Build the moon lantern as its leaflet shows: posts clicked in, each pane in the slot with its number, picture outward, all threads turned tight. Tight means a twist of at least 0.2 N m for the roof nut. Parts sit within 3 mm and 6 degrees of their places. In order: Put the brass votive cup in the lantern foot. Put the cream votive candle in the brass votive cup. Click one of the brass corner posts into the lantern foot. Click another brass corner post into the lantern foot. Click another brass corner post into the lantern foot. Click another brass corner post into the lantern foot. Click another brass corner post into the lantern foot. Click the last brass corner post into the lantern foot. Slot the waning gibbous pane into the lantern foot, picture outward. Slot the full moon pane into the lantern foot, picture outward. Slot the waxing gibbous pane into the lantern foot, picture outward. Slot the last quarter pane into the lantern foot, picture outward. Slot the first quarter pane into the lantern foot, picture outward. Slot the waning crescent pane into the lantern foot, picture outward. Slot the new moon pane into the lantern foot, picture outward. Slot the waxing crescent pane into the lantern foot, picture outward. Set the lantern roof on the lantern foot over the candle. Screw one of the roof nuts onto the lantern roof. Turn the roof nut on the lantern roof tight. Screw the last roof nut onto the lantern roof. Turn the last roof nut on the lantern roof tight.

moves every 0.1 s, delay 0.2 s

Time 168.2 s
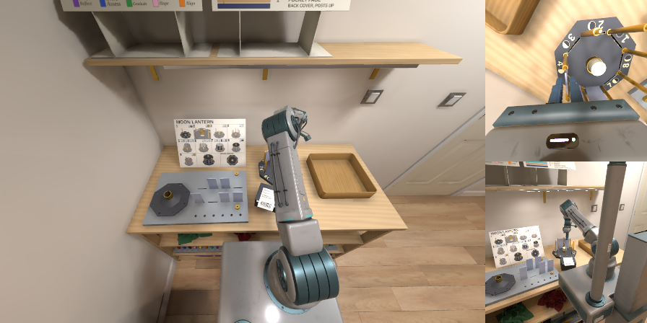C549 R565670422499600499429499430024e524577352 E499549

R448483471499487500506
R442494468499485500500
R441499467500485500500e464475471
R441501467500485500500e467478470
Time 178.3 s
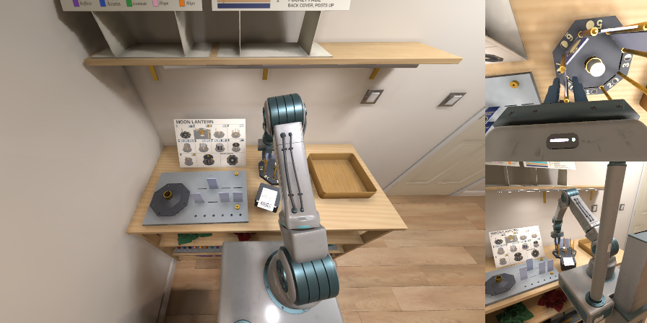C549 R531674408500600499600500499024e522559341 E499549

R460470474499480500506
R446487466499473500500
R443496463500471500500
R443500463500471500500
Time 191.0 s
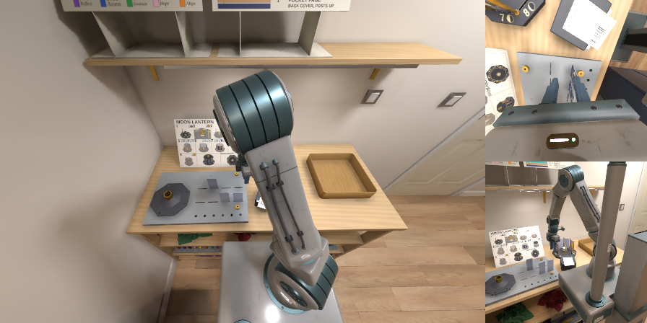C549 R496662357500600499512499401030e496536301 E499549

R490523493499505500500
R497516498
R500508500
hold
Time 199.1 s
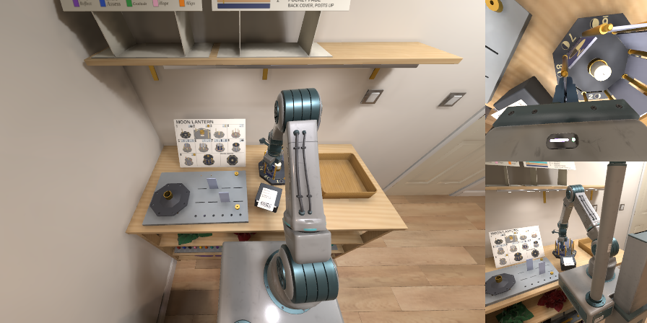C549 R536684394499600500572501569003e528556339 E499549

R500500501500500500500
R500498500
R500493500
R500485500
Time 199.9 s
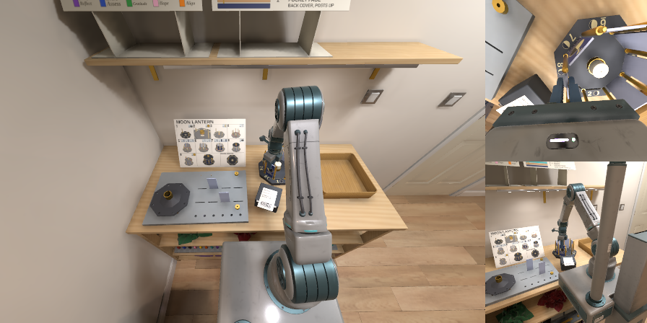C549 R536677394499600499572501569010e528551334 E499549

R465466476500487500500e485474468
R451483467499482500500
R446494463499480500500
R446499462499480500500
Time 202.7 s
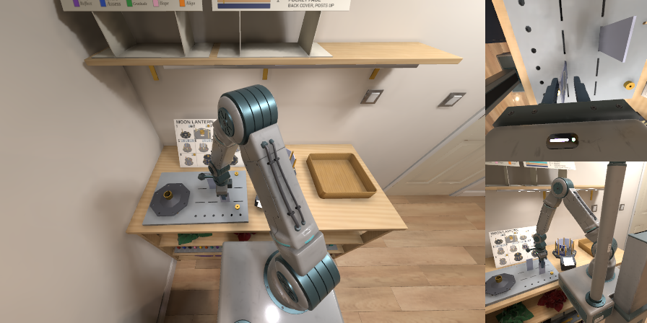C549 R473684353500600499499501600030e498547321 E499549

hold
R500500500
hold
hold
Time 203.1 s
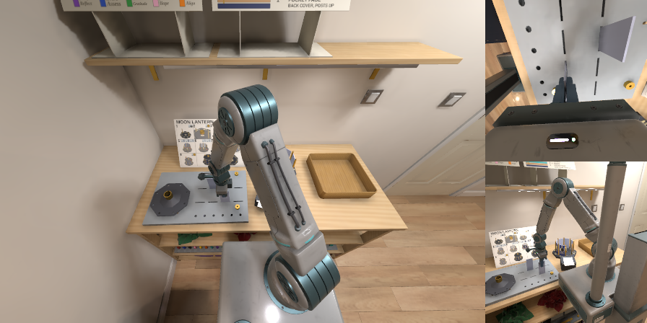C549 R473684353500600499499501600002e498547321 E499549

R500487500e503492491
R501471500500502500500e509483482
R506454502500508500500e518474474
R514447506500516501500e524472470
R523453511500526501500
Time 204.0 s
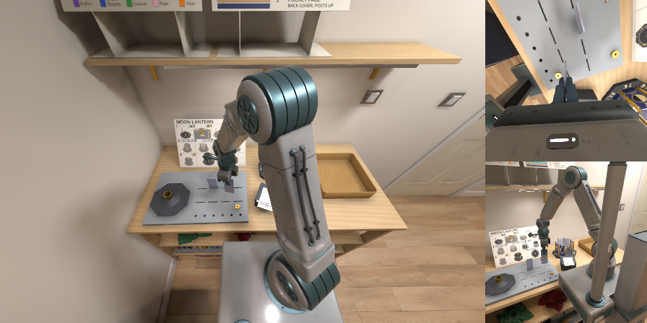C549 R483659358499600500539500592002e509533306 E499549

R533489516500538500500
R533490516500538500500
R534490516500538499500
R533491516500539499500
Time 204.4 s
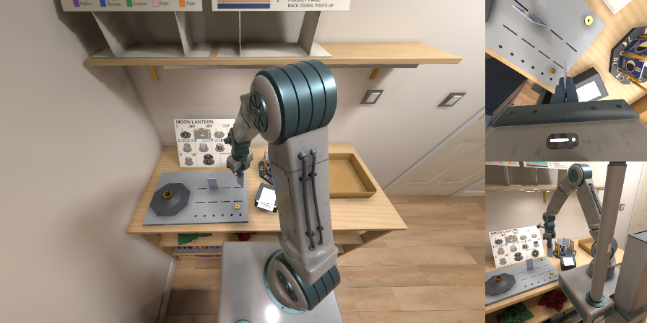C549 R499654364499600500586501552002e512532304 E499549

R533491516500539500500
R533491516500538500500
R534490515500538500500
R533491515500538500500
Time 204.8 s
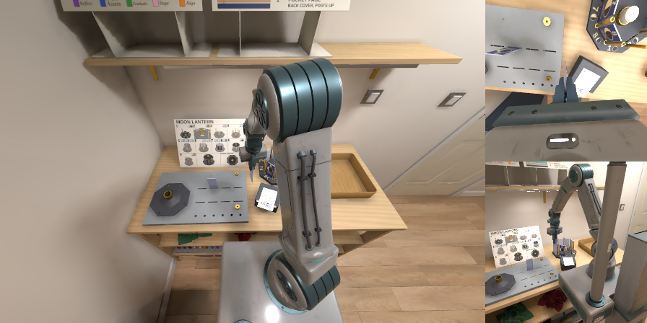C549 R511650370500600500600500505002e514532305 E499549

R533491516500539500500e498504508
R533491516500539500500
R532491516500538500500
R533491515500538500500
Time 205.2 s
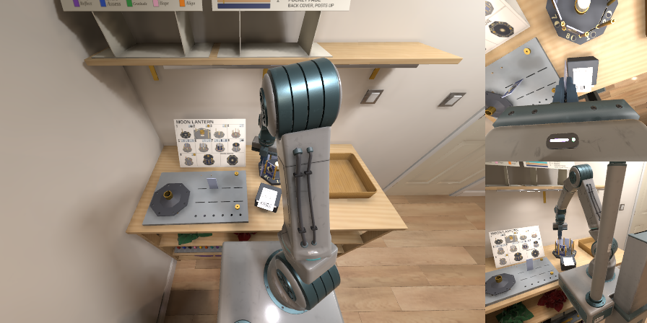C549 R525647376500600500588500452002e514533308 E499549

R533491515500538500500
R533492516500538500500
R532494516500538500500
R530500515500536501500
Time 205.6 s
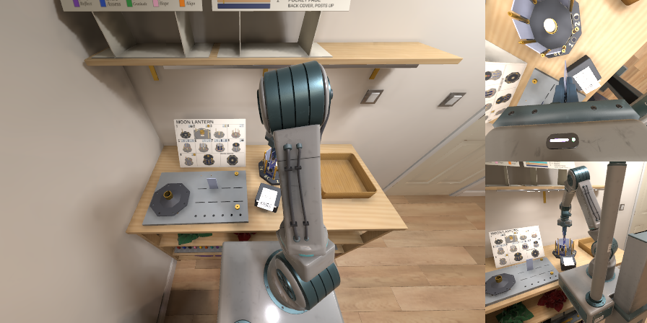C549 R538643382500600499550499413002e515536313 E499549

R527507513500531501500
R518512508500520500500
R508513504500510499500
R501508500
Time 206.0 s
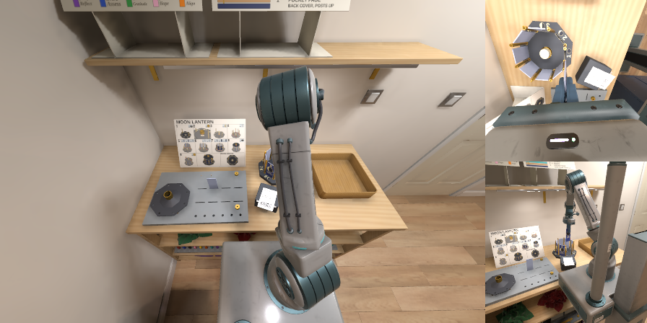C549 R550644388499600499504499400002e515541321 E499549

R500503500501500500500
hold
hold
R501510499
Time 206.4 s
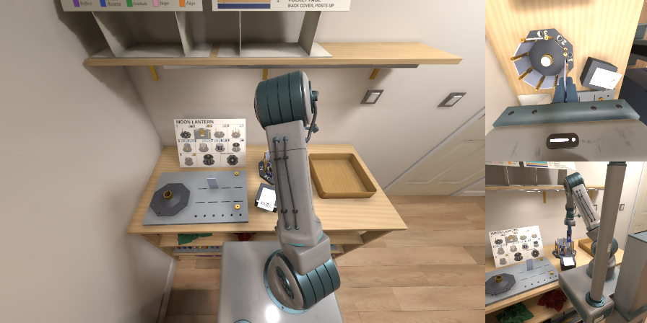C549 R551647388499600499499499400002e515542322 E499549

R501522499
R502536499e497515517
R500543500
R500545500
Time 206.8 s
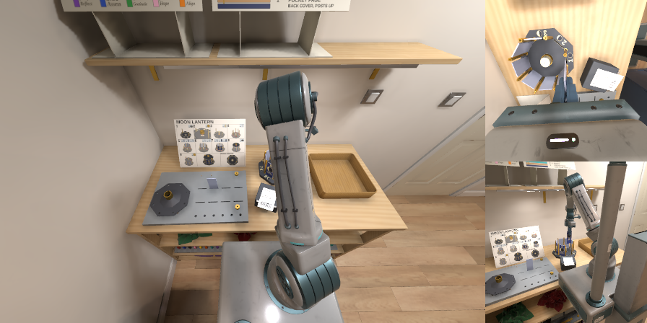C549 R551653388499600499499499400002e515545326 E499549

R500541500
R500535499
R500528499
R500521500
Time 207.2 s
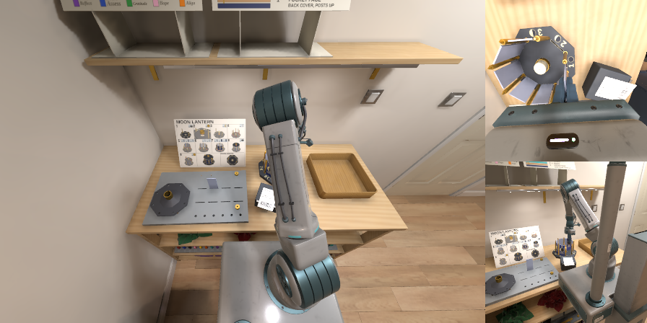C549 R551671387499600499499499400002e515553334 E499549

R500514500
R500507500
hold
hold
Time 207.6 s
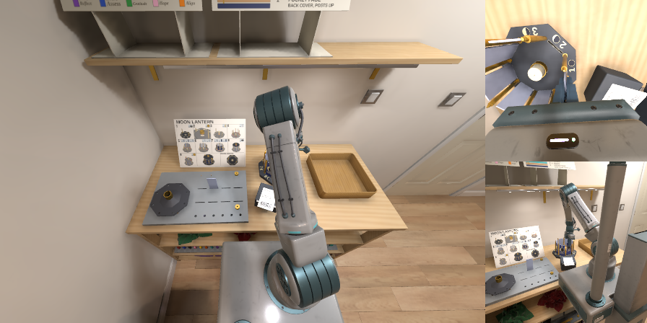C549 R551678387499600499499499400002e516556337 E499549

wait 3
R500502500
R500504500
R500506500
R500506500
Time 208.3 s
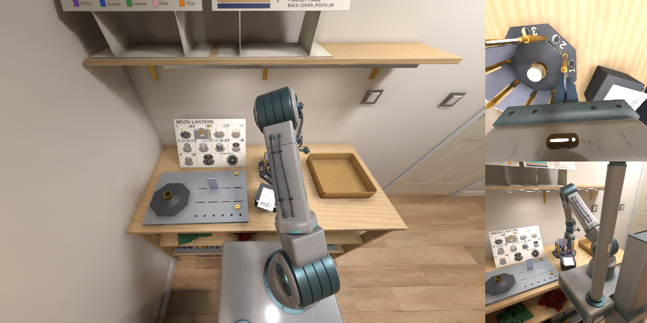C549 R551679387499600499499499400002e516556338 E499549

R500505500
R500505500
R500505501
R500505501
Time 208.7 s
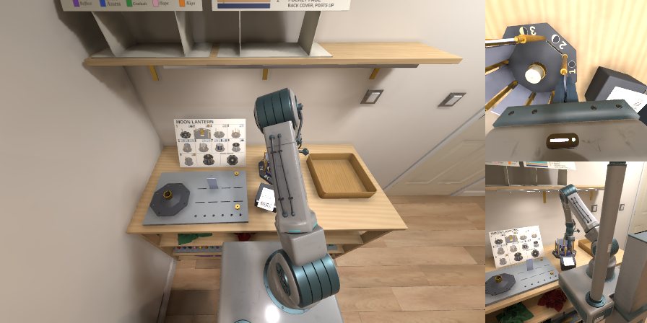C549 R551681387499600499499499400002e517558339 E499549

R500505501
R500505501
R500504501
hold
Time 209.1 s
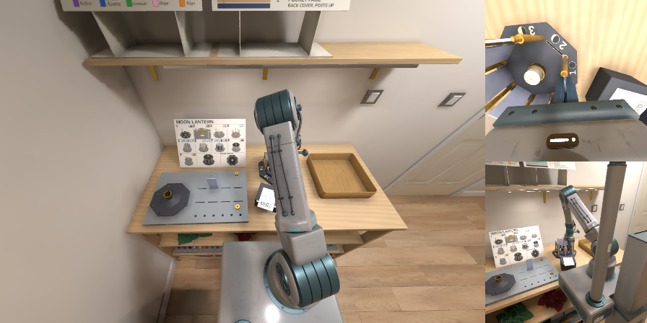C549 R551684388499600499499499400002e517559340 E499549

hold
R500500500500500500510
R500500500500500500508
hold
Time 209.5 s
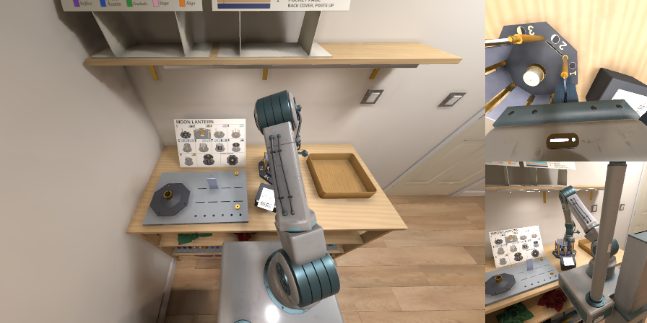C549 R551684388499600499499499400003e517559340 E499549

R500500500
R500499500
R500496500
R500491500
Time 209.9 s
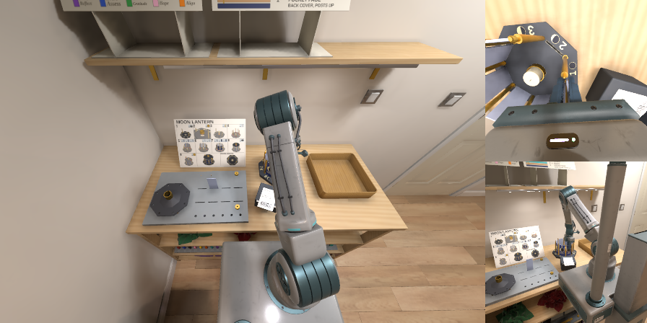C549 R551684388499600499499499400010e517559340 E499549

R500482500
R499472500500500500514
R496459499500497500500
R491451497500491500500
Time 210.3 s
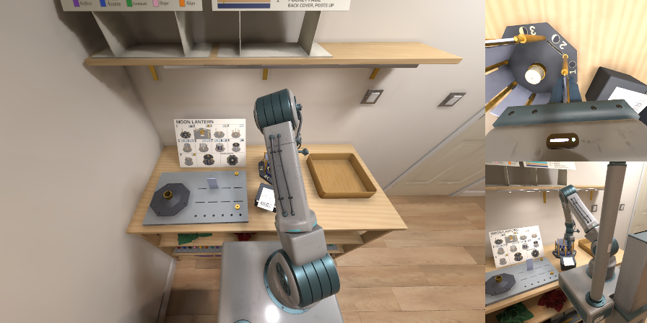C549 R551679388499600499499499400010e516555337 E499549

R480458495500480500500
R469473494500470500500
R462488494499464499500
R461495494500463499506
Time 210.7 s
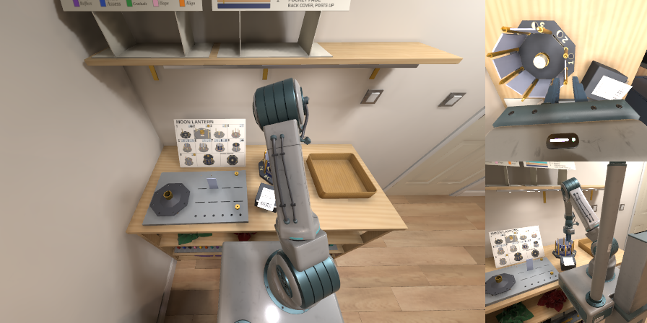C549 R545662387499600500519500402024e514545326 E499549

R461499493500463500500
R461500493500464500500e492495490
R461500494500464500500
R461501494500463500500
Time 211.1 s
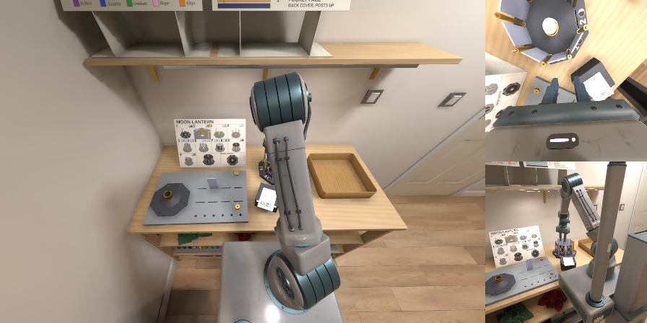C549 R530660385500600500566500425030e511542321 E499549

R462500493500463500500
R462500493500464500500
R461500493500464500500
R461501494500464500500
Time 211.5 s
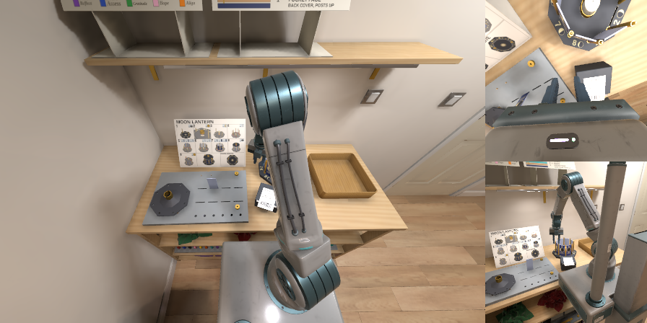C549 R514660382500600500595500468030e509540318 E499549

R462500494500463500500
R462500494500463500500
R462500493500464500500
R462500493500464500500
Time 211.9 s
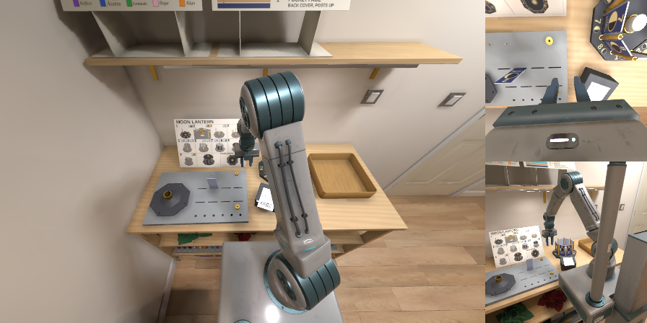C549 R498660380500600500598500520030e507540317 E499549

R461500493500463500500
R461500494500463500500
R461501494500464500500
R462501493500464500500
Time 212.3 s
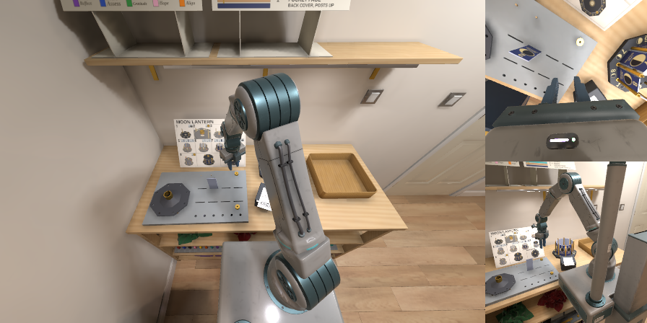C549 R482660378500600500575500567030e504541317 E499549

R462503493500464500500
R463507493499464500500e487510507
R466516494499468500500
R472522496500474500500
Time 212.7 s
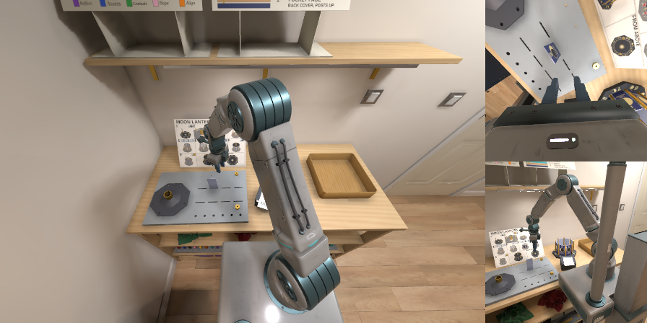C549 R464661375500600499525501597030e500545320 E499549

R483524498500484500500
R493520499500493500500
R499512500
hold
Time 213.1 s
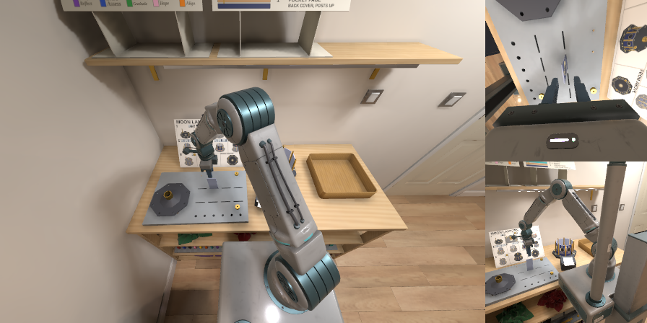C549 R456669374500600499500501600030e496551324 E499549

hold
hold
R500510501
R500520501
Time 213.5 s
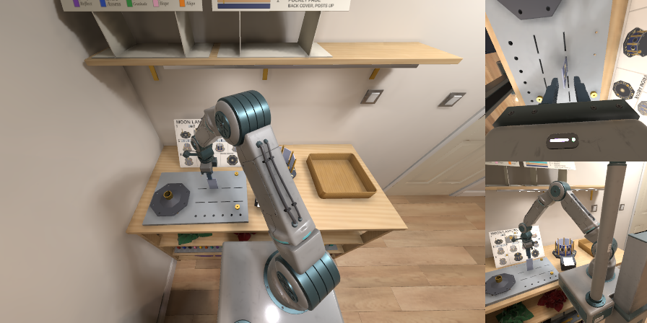C549 R456671374500600499499501600030e495551325 E499549

R500526501
R500525500
R501521500
R501516500
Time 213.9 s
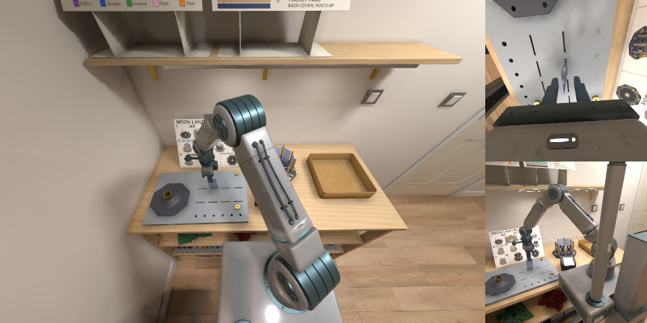C549 R456680374500600499500501600030e493556328 E499549

R500509500
R500503500
hold
R500499500500499500470
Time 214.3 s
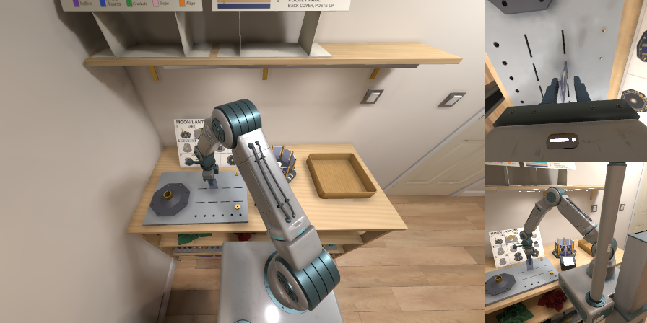C549 R456685374500600499500501600030e492559330 E499549

hold
hold
hold
hold
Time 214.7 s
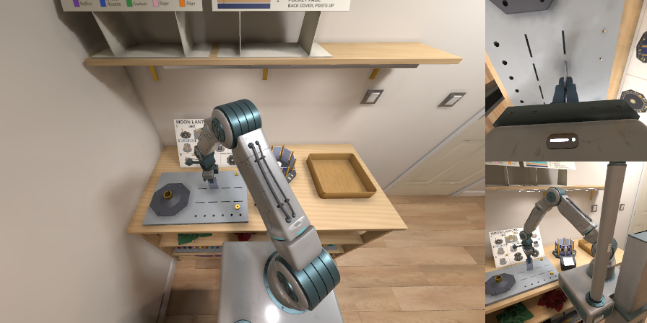C549 R456685374500600499499501600002e492559330 E499549

hold
R501487500
R502472500500501501500
R509455501500506501500
R519449503500512500500
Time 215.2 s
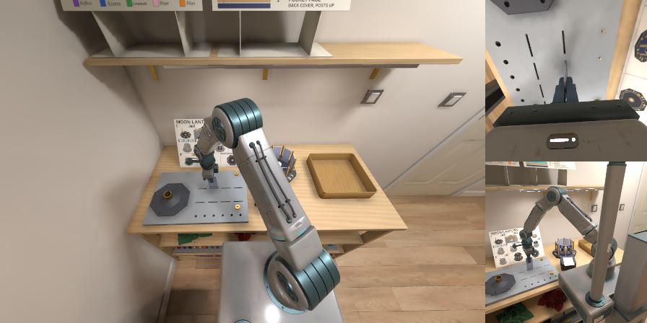C549 R456679374499600499499501600002e494556328 E499549

R535454507500522500500
R550465510500531500500
R560476512499536500500
R562483512499538500500
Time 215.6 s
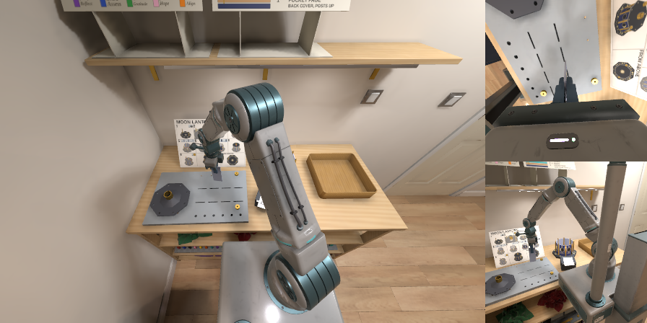C549 R469661377499600500528500596002e503544320 E499549

R561487512500538499500
R561487512500538499500
R562487512500538499500e514493495
R562487512500538500500e513495497
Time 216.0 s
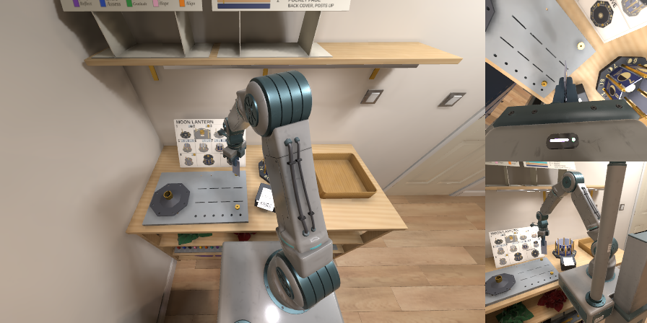C549 R495655381500600500573501568002e512539317 E499549

R561487513500538500500
R561486512500538500500
R562487512500538500500
R562487512499538500500
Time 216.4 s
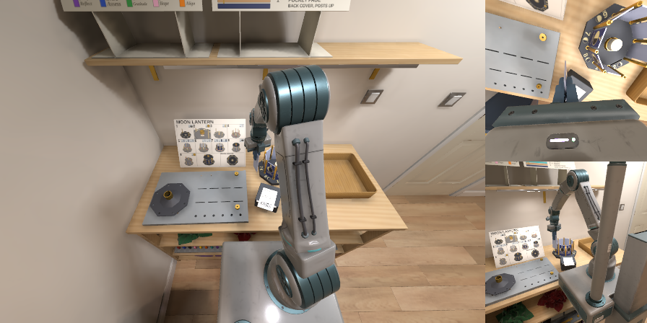C549 R520650386499600500598501519002e518537316 E499549

R561487512499538500500
R561487512500537499500
R558488511500535499500
R553491510500533500500
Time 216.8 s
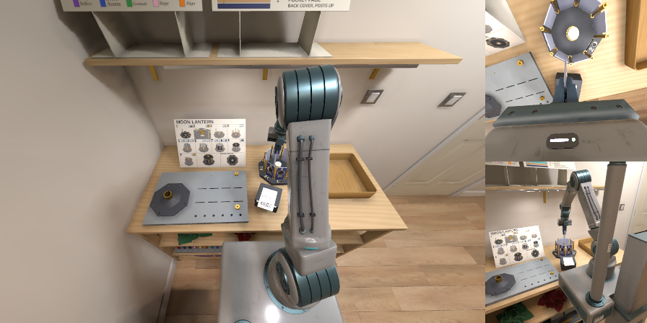C549 R545645390499600499594500466002e524538319 E499549

R544500509500527500500
R533508507500520500500
R519513504500512500500
R509513502500506499500
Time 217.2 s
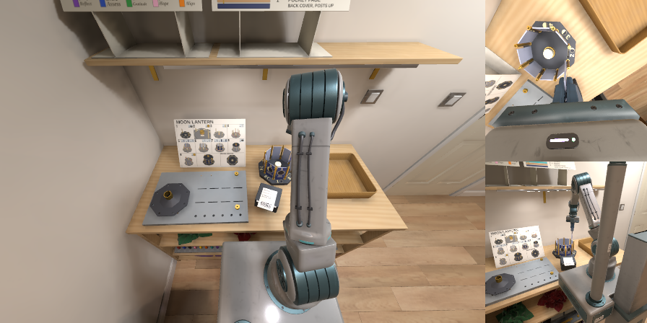C549 R564644393499600498573500432002e529542325 E499549

R502508501
R500503500
hold
hold
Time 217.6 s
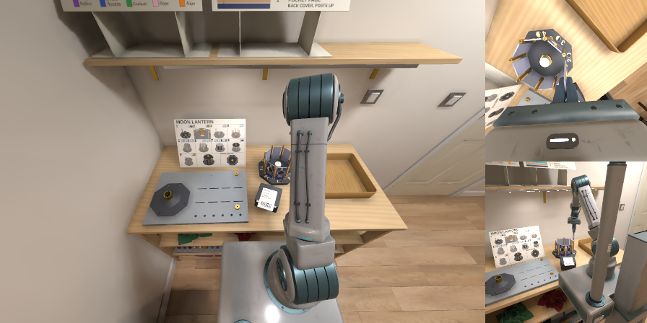C549 R566648394500600498570499428002e530544327 E499549

R499508501
R498518502
R499532502
R500540501e500517518
R500545499e500520519
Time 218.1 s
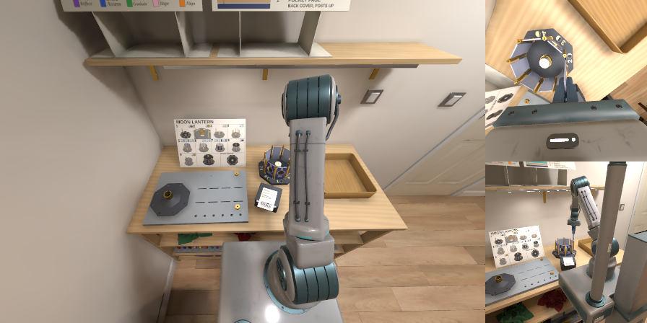C549 R566654394500600498570499428002e530547330 E499549

R500543500e502520518
R500537500e504517516
R500530500e503514513
R500522499e502511509
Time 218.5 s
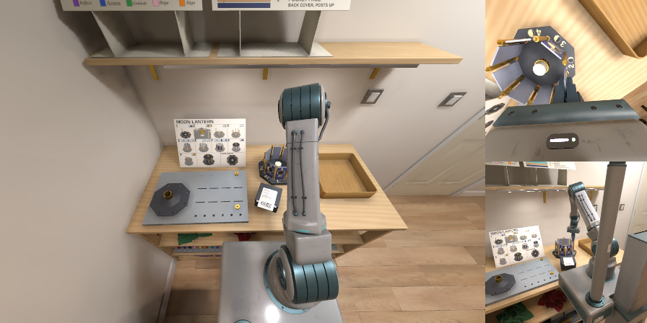C549 R566672394500600498570499428002e531555338 E499549

R500515499
R500507500
hold
hold
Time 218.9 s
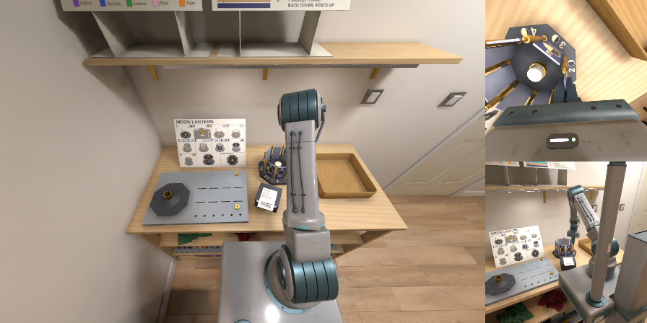C549 R566679394500600498570499428002e531558341 E499549

hold
R499500500
hold
R499502499
R500504499
R500505500
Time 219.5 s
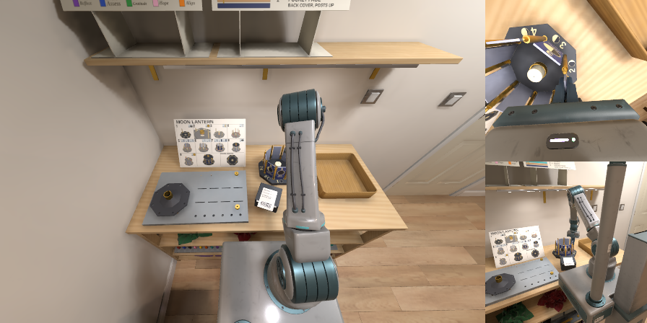C549 R565679394500600498570499428002e531558341 E499549

R500505500
R500505500
R501505499
R501506499
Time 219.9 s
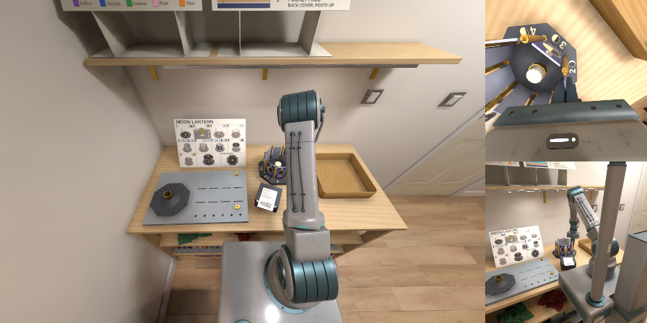C549 R565681394499600498570499428002e532560342 E499549

R501506499
R501505499
R501505499
R501504499
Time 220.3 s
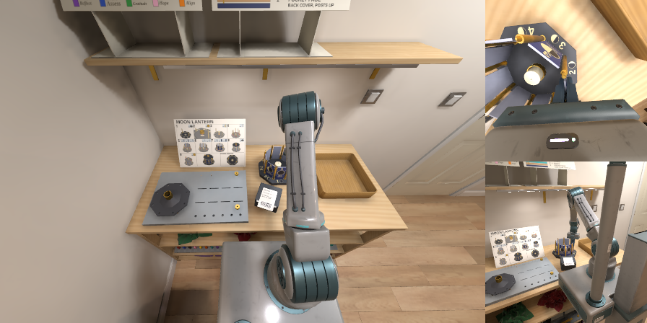C549 R565683393499600499570500428002e532561342 E499549

R500502499
R500501499
hold
hold
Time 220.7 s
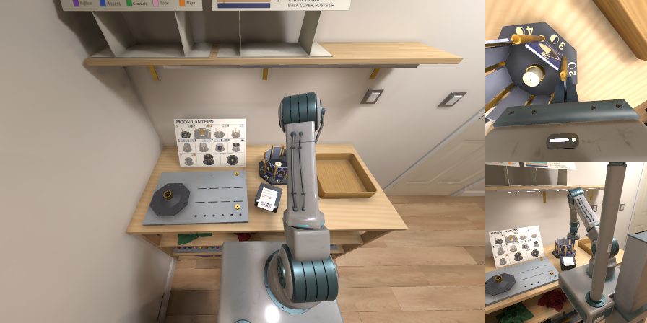C549 R566684393499600499570500428002e532561343 E499549

R500501499499500500510
R500500499499500500508
hold
hold
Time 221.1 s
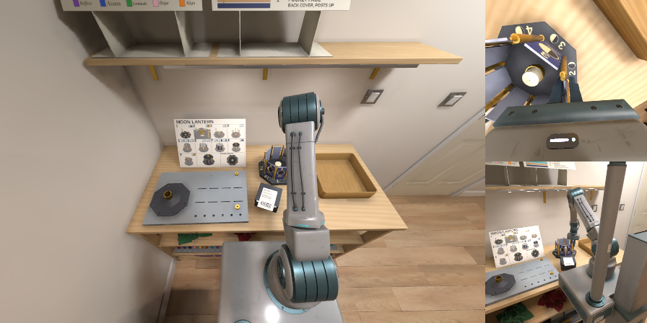C549 R565684393499600498569499428010e532561343 E499549

R500498500
R500494500
R500485500
R500476500
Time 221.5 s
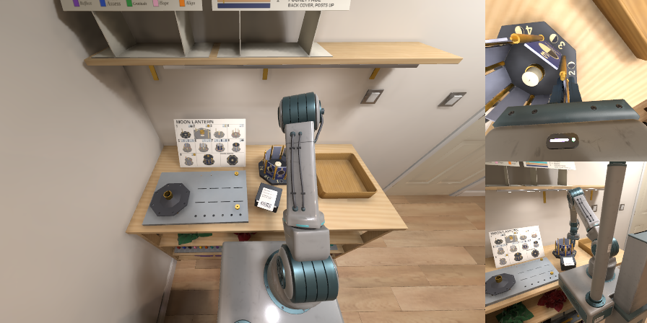C549 R565683393499600498570499428010e532561343 E499549

R500466500501500500514
R500459500
R500458499
R500465499
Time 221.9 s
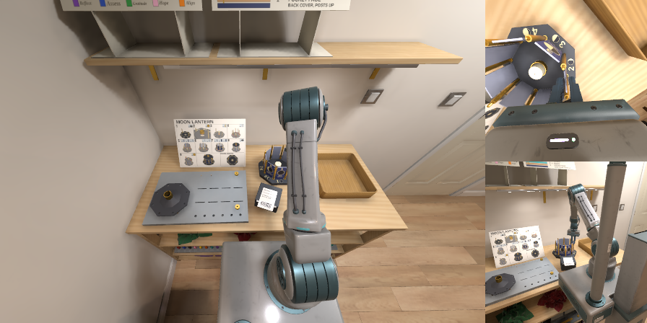C549 R565671393499600499570500428024e531554337 E499549

R500478500
hold
R500498500
hold
